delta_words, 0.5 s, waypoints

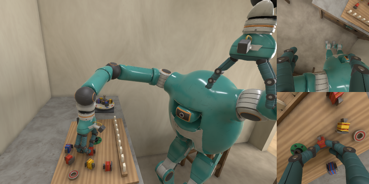R -178 437 468, 1 100 -1, -35 0 -94, 16, tips 0 -15 146, 12 13 147, -12 23 147. L 279 106 353, 0 100 0, -60 0 80, 126, tips 0 75 145, 12 -74 147, -12 -74 147. Base. Camera 1286, 3 34 94, 100 -8 0

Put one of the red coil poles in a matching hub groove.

R up 20 away 4 tipaway 0 close 15t500509496i500487494m500500500 L right 0 B500500500
